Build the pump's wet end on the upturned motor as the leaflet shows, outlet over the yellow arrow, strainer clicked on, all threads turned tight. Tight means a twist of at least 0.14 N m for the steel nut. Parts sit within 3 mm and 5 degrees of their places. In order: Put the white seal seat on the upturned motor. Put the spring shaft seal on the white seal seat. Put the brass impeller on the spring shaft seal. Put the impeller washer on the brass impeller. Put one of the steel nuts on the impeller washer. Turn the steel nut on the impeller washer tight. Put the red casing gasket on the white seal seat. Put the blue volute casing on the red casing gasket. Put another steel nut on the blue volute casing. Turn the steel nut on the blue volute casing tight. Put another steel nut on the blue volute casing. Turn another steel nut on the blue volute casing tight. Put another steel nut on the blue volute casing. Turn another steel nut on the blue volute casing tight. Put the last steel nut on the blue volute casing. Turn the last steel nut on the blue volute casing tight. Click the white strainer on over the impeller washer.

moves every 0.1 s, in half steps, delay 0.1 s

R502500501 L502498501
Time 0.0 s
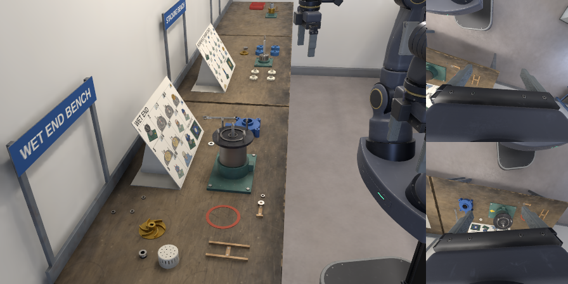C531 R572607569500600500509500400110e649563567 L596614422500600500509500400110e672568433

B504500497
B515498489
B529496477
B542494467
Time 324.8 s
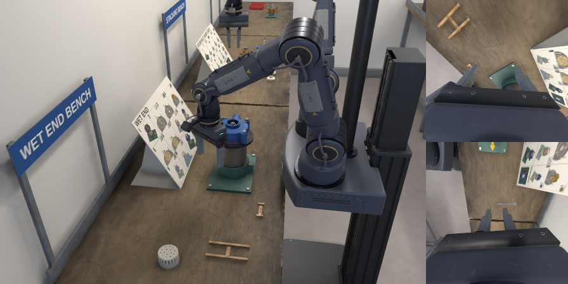C531 R516624635500600500400500503025e593567622 L490673504500600500435500576085e548570473

L446560399
L446560399
L446562399
L446562401
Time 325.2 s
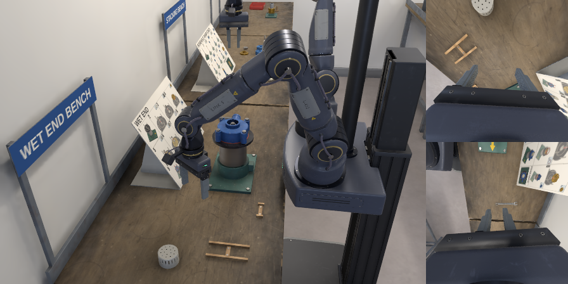C531 R516624635500600500400500503025e593567622 L479686482500600500435500576085e539576469

L447566404e441550477
L448566406
L453562415
L460554426
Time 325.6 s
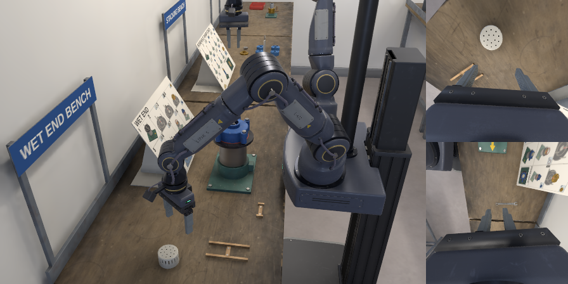C531 R516624635500600500400500503025e593567622 L468700462500600500435500576085e527587463

L470542445
L480526465
L490510484
hold
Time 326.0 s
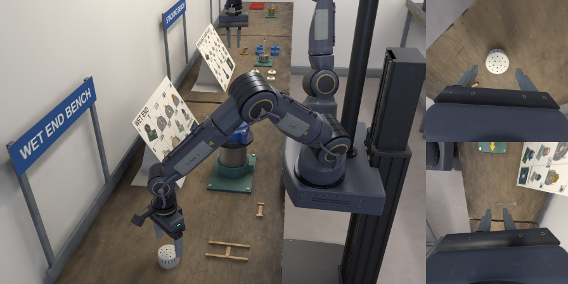C531 R516624635500600500400500503025e593567622 L462708451500600500434500576085e520596458

L500498500
hold
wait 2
L502498504
hold
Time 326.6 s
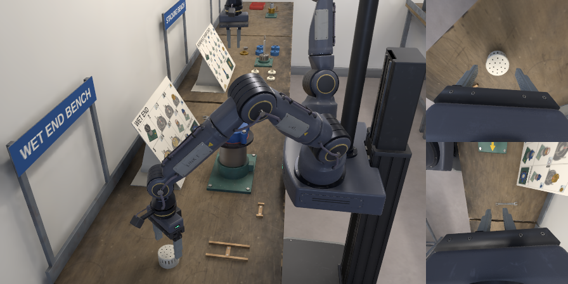C531 R516624635500600500400500503025e593567622 L462708451500600500434500576085e520597458

hold
hold
L500500500
L500504500
L500510500
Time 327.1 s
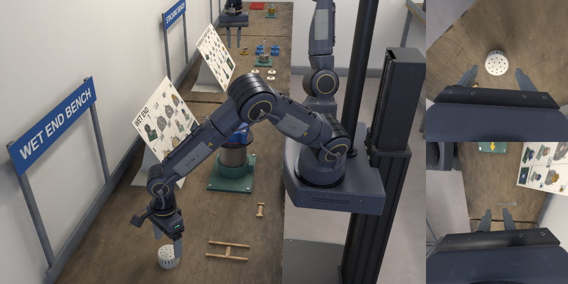C531 R516624635500600500400500503025e593567622 L461708452500600500434500576085e519597458

L501510498
L501510498
L501510498
L500512500
